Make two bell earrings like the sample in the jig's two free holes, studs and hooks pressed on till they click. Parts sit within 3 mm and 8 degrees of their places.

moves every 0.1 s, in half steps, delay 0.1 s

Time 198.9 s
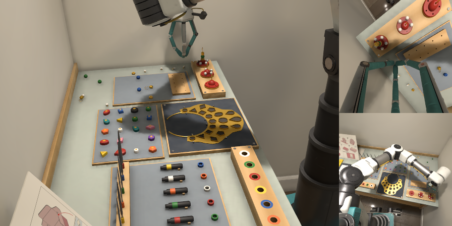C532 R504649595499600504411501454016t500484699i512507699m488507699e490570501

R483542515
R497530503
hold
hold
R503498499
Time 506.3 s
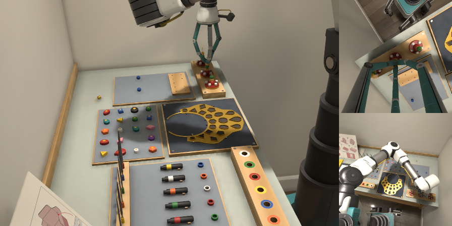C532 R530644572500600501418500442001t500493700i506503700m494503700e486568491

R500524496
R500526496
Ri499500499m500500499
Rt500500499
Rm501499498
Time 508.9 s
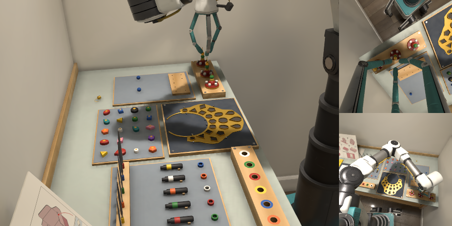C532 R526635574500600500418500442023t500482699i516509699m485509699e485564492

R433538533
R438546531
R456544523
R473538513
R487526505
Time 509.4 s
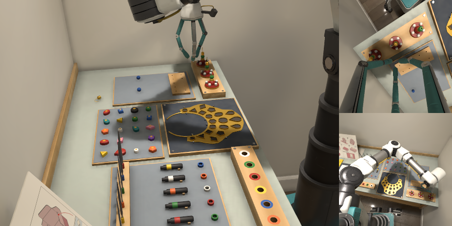C532 R515643579500600499418500442023t500482699i516509699m485509699e486565493

hold
hold
hold
hold
Rt500489500i501501500m498501500
hold
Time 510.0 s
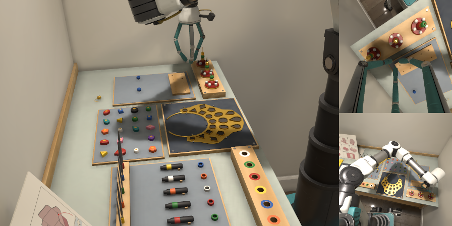C532 R514645579500600500418500442023t500481699i516509699m485509699e486566493

hold
Ri501500500
hold
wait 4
R501474498500496500500e497498492
R493454495500486500500
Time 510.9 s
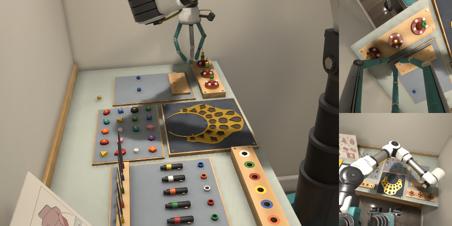C532 R514644579500600500419500442033t500471699i517510699m483510699e486566493

R464450483500464500500
R431462468500442500500
R407480458500420500500
R398494454500404500500
R398502454499396502500
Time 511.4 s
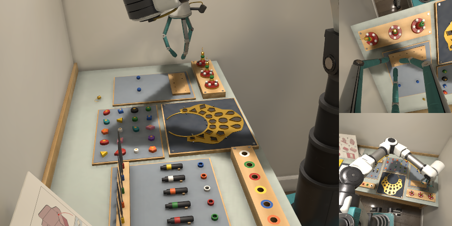C532 R499639573500600500455500411033t500471699i517510699m483510699e482561484

R402506455499390502500
R405506457501388503500e489482448
R409508458501386503500e492486451
R413506460502384501500e493488458
R413506460500382500500
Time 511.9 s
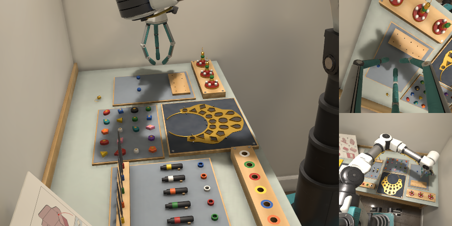C532 R481640565500600500524500403033t500471699i517510699m483510699e480557474

R415506461500382500500
R415506461499382502500
R415508461499382502500
R414506463499384502500
R412506462499384502500
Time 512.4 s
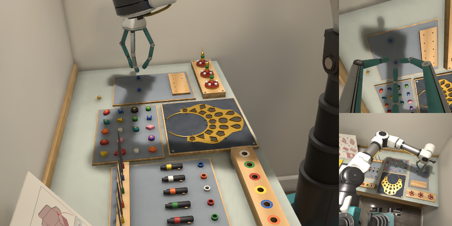C532 R461643557500600499592499460033t500471699i517510699m483510699e479554468

R410506461501384503500
R409508458499386502500
R406510455499388502500
R402512455500392500500e503508499
R402516455500398500500e502506505
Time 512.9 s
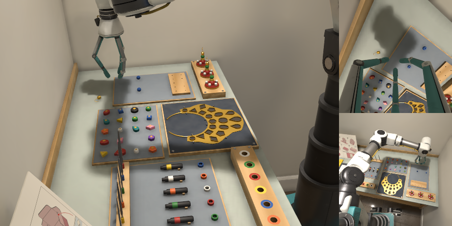C532 R442645549501600500593499537033t500471699i517510699m483510699e478552466

R410524457499412502500e503512514
R422530464499430502500e502510522
R450538475501452503500e502518520
R473542487501472503500
R491532494
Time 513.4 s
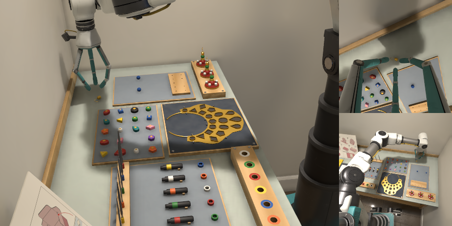C532 R429652543501600500571499571033t500471699i517510699m483510699e479554468

hold
hold
hold
hold
R506506496
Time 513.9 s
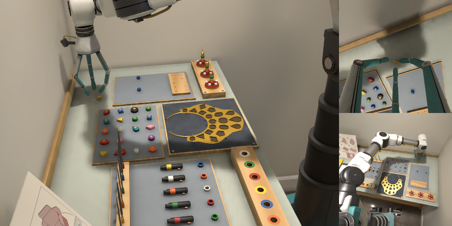C532 R428654543500600500569500572033t500471699i517510699m483510699e479555469

R509516495
R509526493
R509532495
R506530496
R505524498
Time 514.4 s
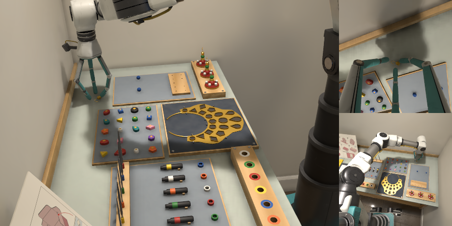C532 R429660542500600500569500572033t500471699i517510699m483510699e479557469

R503514497
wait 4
R503496499i500501501
hold
hold
Ri497498501m503498501
hold
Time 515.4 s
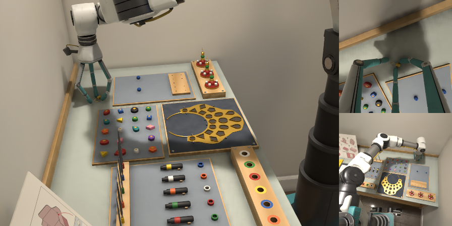C532 R429662542500600500569500572032t500471699i517510700m484509699e480558470

Rm503498501
R503498497m505498500
Rm505497499
Rm505497499
hold
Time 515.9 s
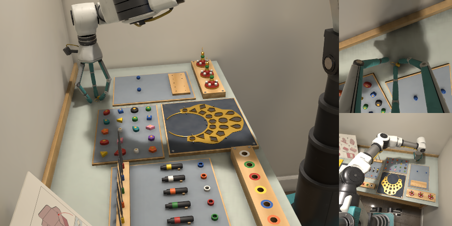C532 R429662542500600500569500572025t500471699i515508701m491505700e480558470

hold
hold
hold
R503496497
hold
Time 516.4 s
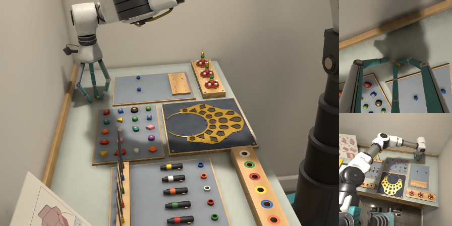C532 R429662542500600500569500572024t500471699i515508701m492504699e480557470

Ri499500500
R503496499
hold
hold
Ri495497500
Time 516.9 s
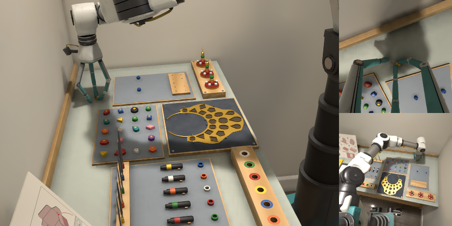C532 R430662542500600500569500572024t500471699i515508701m492504699e480557470

hold
Rm502500500
hold
Rm505501500
Rm506501499
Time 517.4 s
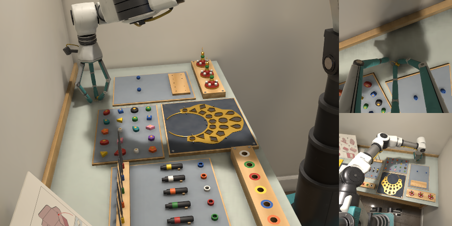C532 R430661542500600500569500572023t500471699i513507701m491504700e480557470

Rm507501499
Rm507501498
hold
hold
R503480499503506499500
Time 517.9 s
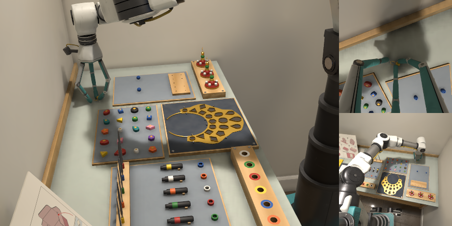C532 R430661542500600500569500572022t500471699i514507702m493505700e480557470

R505462498506514500500
R512454496519538501500
R524460495529562503500
R532472491538582507500
R535480495543590511500
